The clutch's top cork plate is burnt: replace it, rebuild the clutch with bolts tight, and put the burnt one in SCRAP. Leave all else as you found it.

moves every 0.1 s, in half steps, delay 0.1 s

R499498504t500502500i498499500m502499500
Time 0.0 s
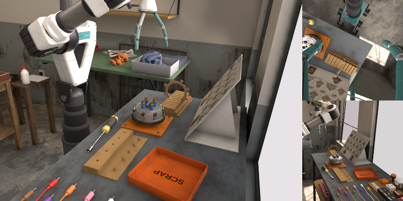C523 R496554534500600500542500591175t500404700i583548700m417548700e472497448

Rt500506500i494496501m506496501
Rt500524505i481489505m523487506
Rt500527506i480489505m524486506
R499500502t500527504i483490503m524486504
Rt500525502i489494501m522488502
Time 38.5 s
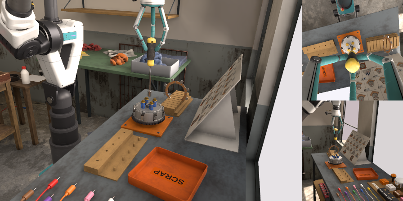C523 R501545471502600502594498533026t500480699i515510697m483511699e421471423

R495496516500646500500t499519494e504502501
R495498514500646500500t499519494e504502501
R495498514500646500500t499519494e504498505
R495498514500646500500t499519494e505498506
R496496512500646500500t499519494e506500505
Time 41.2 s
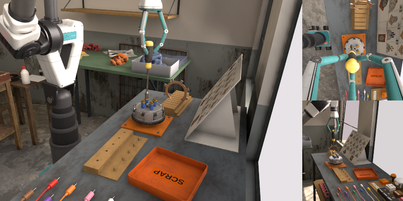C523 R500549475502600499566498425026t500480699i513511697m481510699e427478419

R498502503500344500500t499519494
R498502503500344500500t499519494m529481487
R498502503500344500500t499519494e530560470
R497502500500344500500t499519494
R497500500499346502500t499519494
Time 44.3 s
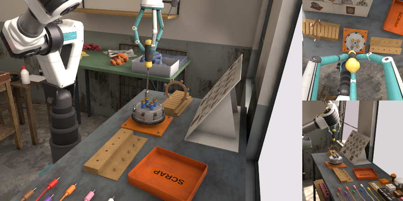C523 R500547475499600498429498430026t500480699i516509697m483512699e441500411

R482476501491508498500t499513496m519484492
R460480489485516496500t499513496i491497497
R437486477478520496500t499513496m518484492e455466486
R419500458474524495500t499513496e430452479
R412512444472526496500t499513497e421454474
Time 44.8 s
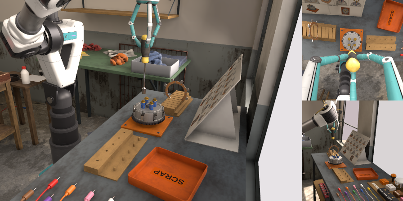C523 R495543473500600492424495435027t500480699i516510697m483512699e438495412

R411528441472526496500e416454475
R415542440473526499500e423462478
R421558442473526499500e436474481
R427568444472526501500e446476488
R432576445473526502500e455480493
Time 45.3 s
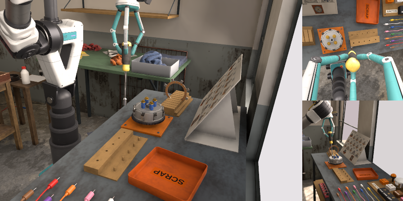C523 R478549459500596473414486451027t500480699i516510697m483512699e422486407

R436582443472526504500e469488494
R438584442472526504500e481496493
R442586440472526504500e486490502
R450584444474524505500e495490504
R456580449478522506500e506502502
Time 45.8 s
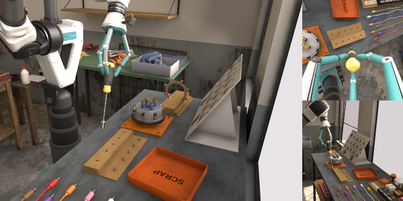C523 R465565445492589456407477471027t500480699i516510697m483512699e416483407

R470570467485516503500e515514494
R485558481
R492542494
R497528500
Rt499513496i491498497m517484493
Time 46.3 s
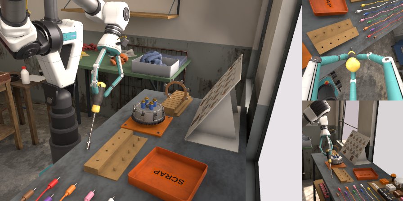C523 R459579437485584448405473484027t500480699i516510697m483512699e419484407

hold
R499500504
hold
hold
hold
Rt500500501i506503500m500498500
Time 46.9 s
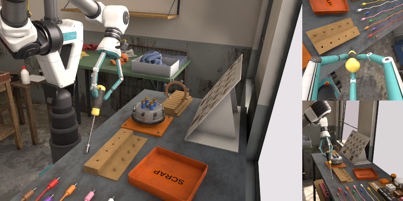C523 R459581438485584448405473484027t500480699i515510697m482512699e420485407

Ri509505502
Rt500501500
Rt500502499i509505502m501498500
Ri508505501
Rt500501500i507504501
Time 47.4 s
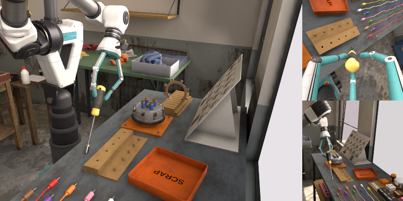C523 R459581438485584448405473483037t500478700i525516699m481512700e420485407

Ri507504500
hold
hold
hold
R503508515
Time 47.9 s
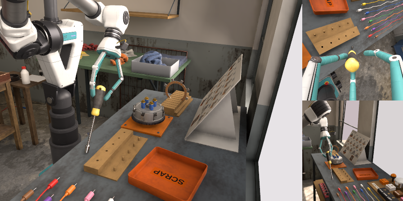C523 R459581438485584448405473483045t500478700i535522700m481512700e420485407

R507520531
R512540553
R515556565e577512544
R516570571
R517580569
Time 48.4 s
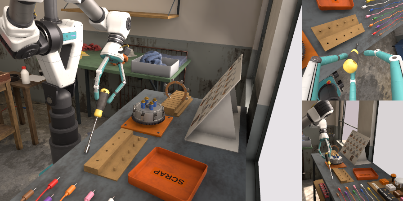C523 R461588445485584448405473484045t500478700i535522700m481512700e428486411

R515586562
R513590555e579548538
R509592545e571552535
R507590536e562552531
R505578526
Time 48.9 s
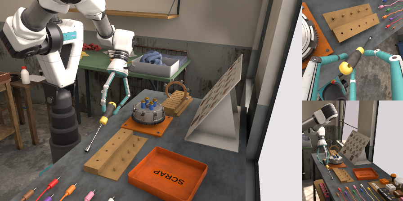C523 R463606456485584448405472484045t500478700i535522700m481512700e446494422

R504566518
R501548511
R499534507
R498520506
hold
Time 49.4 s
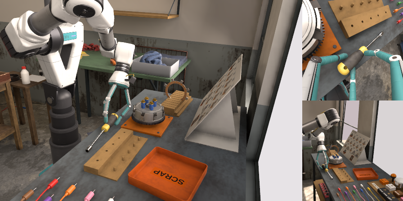C523 R464618459485584448405473484045t500478700i535522700m481512700e454502425

hold
hold
hold
Rt500495499i508503500m495503500
Rt500496499
Rt500496499i508503500m495503500
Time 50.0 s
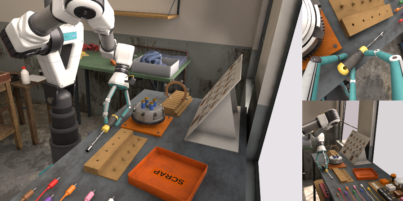C523 R464619459485584448405473484047t500477700i537522700m480512700e455503426

Rt500494500m499501500
Rt500495501
Rt500498501m500499500
Rt500501500
Rt500502500
Rt500502500
Rt500501500
Rt500499500
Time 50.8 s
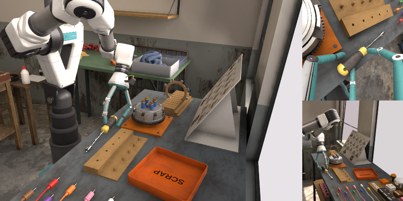C523 R464619459485584448405473483060t500470700i544525700m475515700e455503425

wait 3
R501476511
R504456521
R508436529
R507434531
R504450524t500501500e490472513
Re494482508
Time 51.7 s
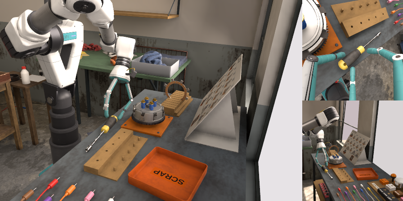C523 R465611462485584448405473483060t500470700i544525700m475514700e453499427

R499488507
hold
hold
R506494502501522498500t500504500i498499500m503498500
R514490501504548498500t500507500i493496500m505497500
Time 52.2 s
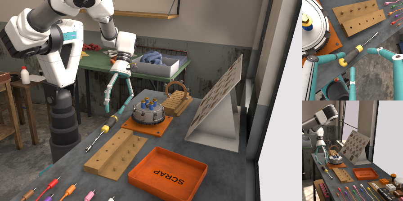C523 R465607464485584448405473484059t500471700i544525700m475514700e452496428

R525482497508586496500t500507500i490494500m505497500e481508465
R531478493511614493500t500505500i489494500m505497500e470504454
R533474490510632490500i489494500e459500445
R532472492508640486500i489494500e448498437
R530472490507642485500i489494500e437494434
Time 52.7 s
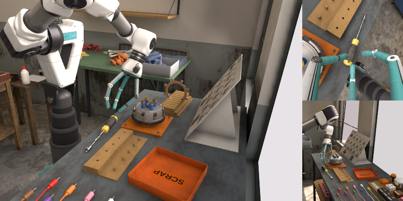C523 R469604464461588472414476544036t500480700i529517700m483510700e448497422

R527472491502642484500t500500499i494497499m501500499e426484435
R526472492499642484500i493496500m500500499
R523472493497642485500e410492430
R521472496494642485500m499500500e403502425
R520472497491642485500e400500433
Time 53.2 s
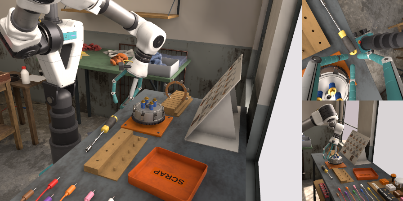C523 R475600465465593513488481598027t500480699i518510700m483510699e434494409

R518472499489644489500e403494445
R518472503487644490500e410476469
R518472506486644495500e424452497
R519472507485644496500e438424531
R520474510484644501500e457402565
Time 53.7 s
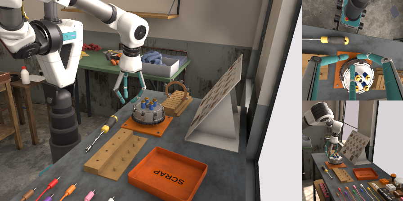C523 R481595465494596527575487565027t500480699i517510700m483510699e415490400

R523476510485644503500
R525480510485642506500e495420582
R528482509487640507500e511458554
R530486510490640510500e531498522
R534490509491642511500e548524497
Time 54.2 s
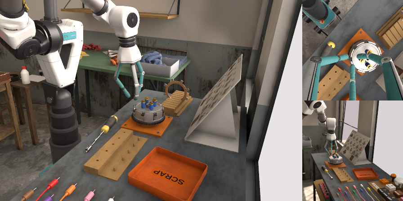C523 R487591466511599512596492475027t500480699i517510700m483510699e411473415

R537494508495644514500e561534496
R538496507496646515500e563516521
R535502507501644516500e559496548
R531508506502642514500e551482565
R524512506503624512500e540482559
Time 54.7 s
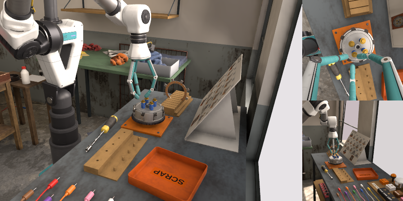C523 R494590466505600499532498405027t500480699i517510700m483510699e422475419

R518514503504600508500
R510516503504564505500
R503518502502534501500
R499514502
hold
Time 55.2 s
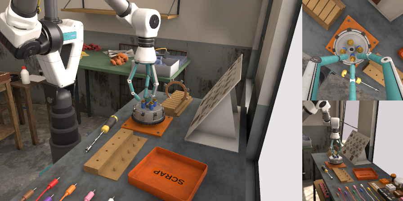C523 R496594466500600500477500403027t500480699i517510700m483510699e428473428

R498502503
hold
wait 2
R500502503t500504501i495497500m504498501
R499506504t500510501m509495501
Rt500506500i495497500m509495500
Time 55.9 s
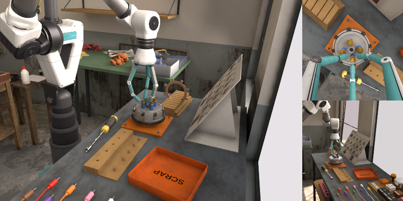C523 R496595466500600500477500403025t500481699i516509700m483509699e429473428

R498504503t500506500i495497500
Rt500504499i496498499m505496498
Rt500509497i491495496m510493495
hold
R500502503500492500500m510494496
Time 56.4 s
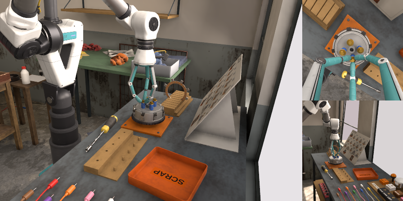C523 R496596466500600500477500403010t500489700i510506699m490506699e429473428

R500502503500450500500t500506498i492496497m510494496
R500502503500402500500t500507498i491495497m512493496e506540449
R499502502500362500500t500508497i490493496m513493495
R499502502500346500500t500509496i489492495m515492494e507560432
R499502502500340500500t500511496i487492494m516491493
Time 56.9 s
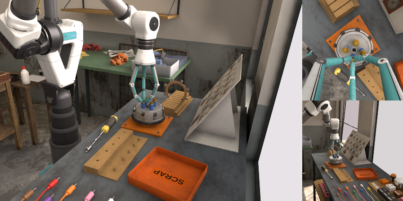C523 R496595467500600500517500401006t500492698i508505698m490505699e430477422

R499502502500338500500t500512496i486491494m518491493e508562443
R502502501502336501500
R502502501499336502500e508558453
R502502501499336502500
R502502501500336500500e508554463
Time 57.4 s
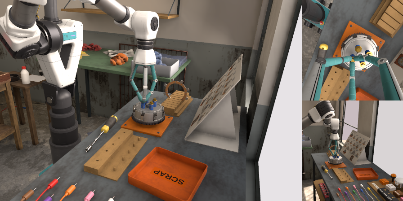C523 R496595467500600500596500471006t500491698i508505698m490504699e431489411

R502502501500336500500
R502502501502336501500e506550469
R502502501500338500500
R503502502500338500500e507546475
R503502502500336500500
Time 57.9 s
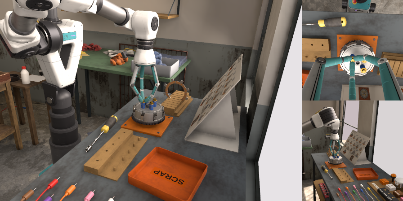C523 R496595466500600500567500574006t500491698i508505698m491504699e433499405

R503502502500336500500e506542479
R502502504500336500500
R502502504500336500500e503538482
R502502504500336500500
R502502504500336500500e502536484
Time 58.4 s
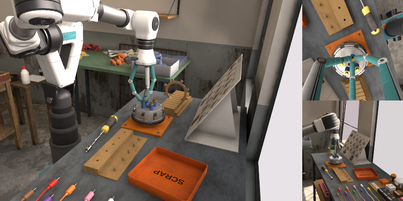C523 R496595466500600500463500593006t500492698i509505699m491504699e434507401

R501502506500336500500
R501502506501336498500
R499502504501336498500e503538487
R499502504501336498500
R499502504500336500500e503534490
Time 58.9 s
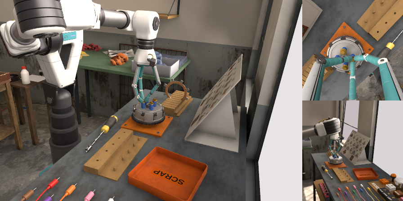C523 R496595466500600500400500507006t500492698i509506699m491505699e436514399

R499502504500346500500
R499502504500386500500e497522490
hold
hold
hold
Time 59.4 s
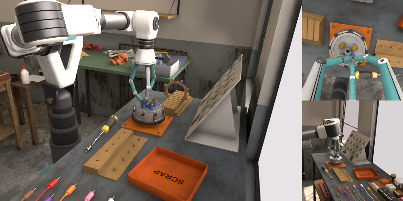C523 R496595466500600500434500425006t500492698i508506699m491505699e436519398

hold
hold
R500500503t500510496i487491494m516491493
R500498503500508500500t500503498i494495497m508496496
R500496503500548500500t500496501i501500500m500500499
R499492502500598500500t500493501i504501501m497502500e491486498
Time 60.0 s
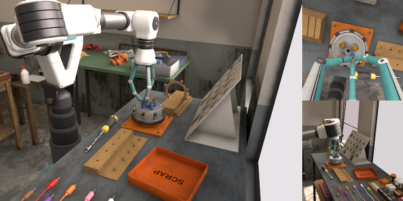C523 R496595466500600500436500423006t500492698i508506699m491505699e436519398

R498492503500636500500t500493502i505502502m496502501e490474503
R498494503500654500500t500496501i504502501e489468504
R498498503500660500500t500499500i501501500
R500498503500662500500t500501500e491470505
R499498502500662500500m501500500
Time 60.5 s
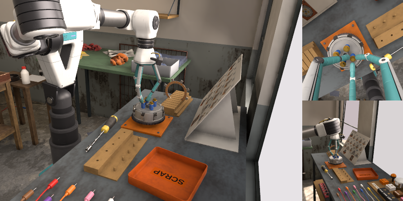C523 R496595467500600500400500496017t500485700i513507700m487507700e435514399

R499496504500662500500e493468509
R498498503500662500500
R500498503500662500500e492462514
R499498502499662502500
R499498502499662502500e492458517
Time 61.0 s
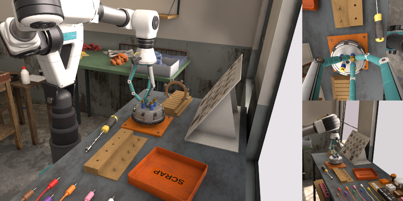C523 R496595466500600500453500588016t500486700i513508700m488507700e434507401

R499498504500662500500
R500498503498662499500e491458518
R498498503500662500500
R499498502500662500500e490454525
R500498503500662500500
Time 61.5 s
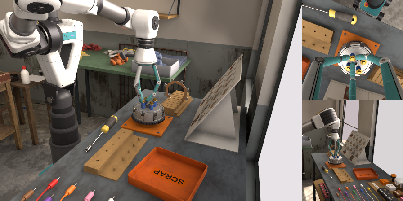C523 R496595466500600500559500581016t500486700i513508700m488507700e433499405

R500498503500662500500e491452531
R499496504500662500500
R499496502500662500500e490450535
R499498502500662500500
R499498502498662499500e492446547
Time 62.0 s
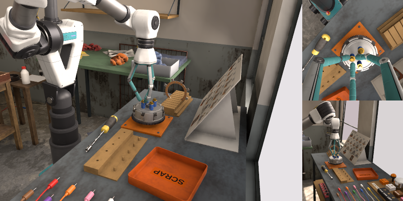C523 R496595467500600500598500482016t500486700i513508700m488507700e431489411

R499498502500662500500e492446552
R498498503500662500500
R500502503500662500500e494444566
R499506502500654500500
R500506503498612499500
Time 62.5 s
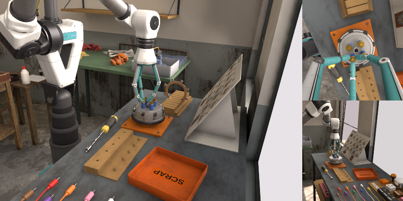C523 R496595467500600500526501404016t500486700i513508700m488507700e429477422

R499502502498564499500
Rm499499500
R499500502
hold
hold
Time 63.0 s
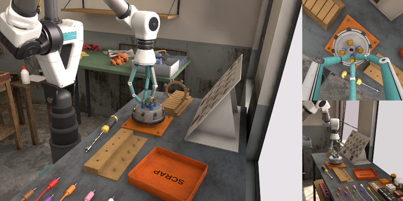C523 R496596466500600500477500403017t500486700i513508700m487508700e429472429

R499500504t500505500i496497500m501499500
R499500504500492500500
R499500504500450500500t500502499i499499499m503498499
R498500503500402500500t500506497i493496496m510494496e508540448
R499500502500362500500i491495496m511493496
R499500502500346500500m511495496e508560431
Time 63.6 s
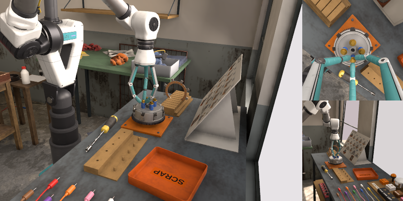C523 R496596467500600500497500400013t500489699i511506699m487507699e429475426

R499502502500340500500t500504499i494496498m508497498
R500502503500338500500t500505498i493495497m509497497e510562442
R500502503500336500500t500506498i492494497m511496496
R500502503500336500500t500507498i490493496m512496496e508558453
R500502503500336500500t500508497i489493495m514495495
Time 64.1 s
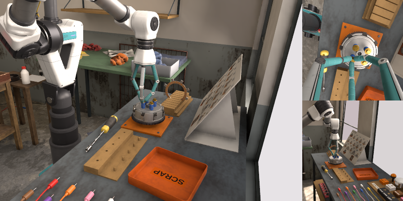C523 R496595467500600500587500451007t500491698i508506698m489503698e431486414

R502502501500336500500t500509497i488492495m516495494e508556461
R502502501500336500500t500510497i487491495
R502502501500336500500e507552468
R502502501500336500500
R503502502500336500500e507546475
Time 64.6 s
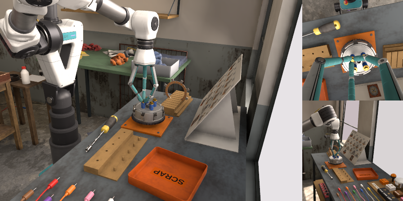C523 R496595467500600500582500557006t500491698i508505698m489502698e432497406

R502502504500336500500
R502502504500338500500e506542479
R502502504500338500500
R502502504500336500500e505542481
R502502504501336498500
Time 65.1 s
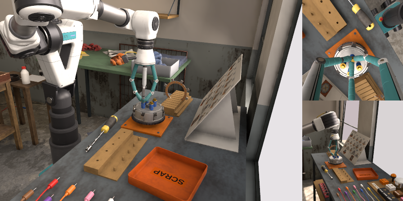C523 R496595466499600500485500599006t500491698i508505698m490502698e434505402

R502502504501336498500e504538485
R501502506501336498500
R501502506501336498500e504536488
R501502506500336500500
R501502506500336500500e503532490
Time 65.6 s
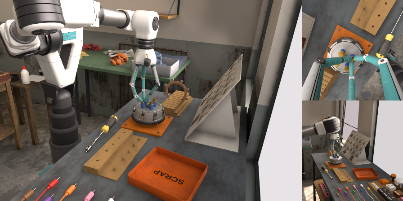C523 R496595466500600500404500529006t500492698i508506698m490503699e435512399

R499502507500336500500
R498502506501344498500e498534486
R499502504501386498500
hold
R499502504500474500500
